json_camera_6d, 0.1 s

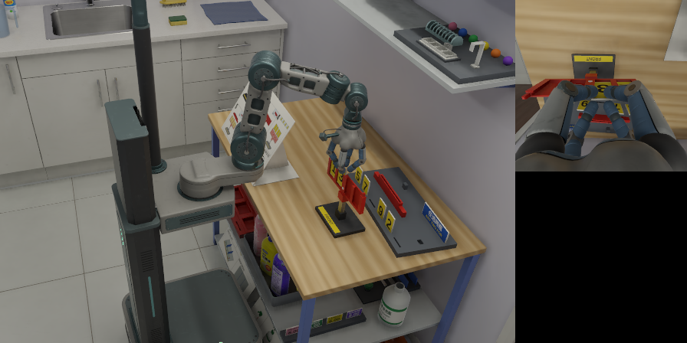R 289 -19 1780, -4 80 60, 41 -54 74, 21, tips 0 -21 157, 20 0 157, 0 19 157, -20 0 157. Base. Camera 2093, 4 -79 -61
{"arm": {"position": [0.289, -0.019, 1.780], "rotation": [-0.910, -0.279, 0.307, 0.413, -0.535, 0.737], "gripper": 0.021, "thumb": [0.000, -0.021, 0.157], "index": [0.020, 0.000, 0.157], "middle": [0.000, 0.019, 0.157], "ring": [-0.020, 0.000, 0.157]}, "base": [0.000, 0.000, 0.000]}

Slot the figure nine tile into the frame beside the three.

{"arm": {"position": [0.296, -0.033, 1.768], "rotation": [-0.911, -0.242, 0.336, 0.413, -0.553, 0.724], "gripper": 0.023, "thumb": [0.000, -0.021, 0.157], "index": [0.020, 0.000, 0.157], "middle": [0.000, 0.021, 0.157], "ring": [-0.021, 0.000, 0.157]}, "base": [0.000, 0.000, 0.000]}
